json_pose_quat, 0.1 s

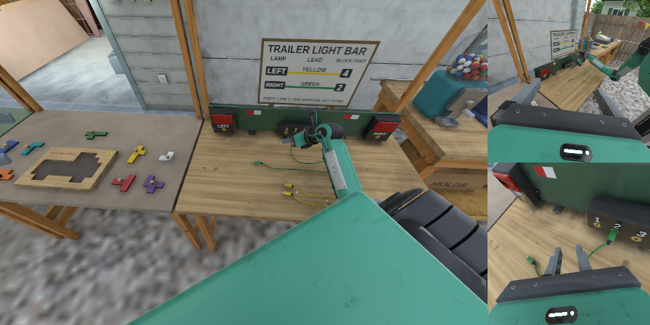R 568 -500 90, 72 18 -67, 13 -98 -13, 28. L 554 240 432, 9 -97 -23, -99 -8 -9, 110. Base. Camera 122 -36 662, 56 -30 -77, -47 -88 0
{"right": {"position": [0.568, -0.500, 0.090], "rotation": [0.085, -0.913, -0.035, -0.398], "gripper": 0.028}, "left": {"position": [0.554, 0.240, 0.432], "rotation": [0.398, 0.556, -0.552, 0.478], "gripper": 0.110}, "base": [0.000, 0.000, 0.000]}

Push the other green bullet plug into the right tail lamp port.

{"right": {"position": [0.566, -0.473, 0.089], "rotation": [0.107, -0.906, -0.118, -0.392]}}
